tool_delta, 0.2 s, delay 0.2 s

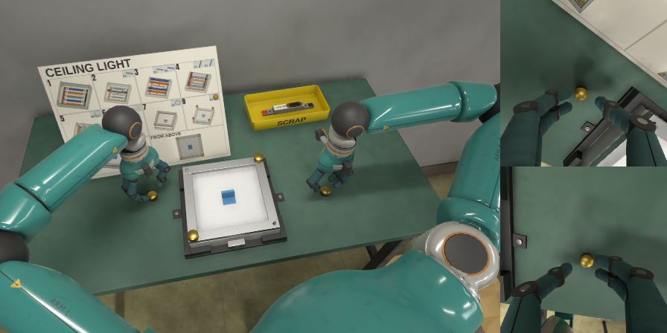R 202 694 449, 1 100 0, 90 0 44, 33, tips 0 -25 145, 12 24 146, -12 24 147. L -240 696 434, 0 100 1, 73 0 68, 33, tips 0 25 145, 12 -25 147, -12 -24 146. Base. Camera 738, 1 81 59, 100 -1 0

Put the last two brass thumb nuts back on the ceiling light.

R499503522500500500499t500500500i500500500m500500500 L500496522500500500499t500500500i500502500m500500501
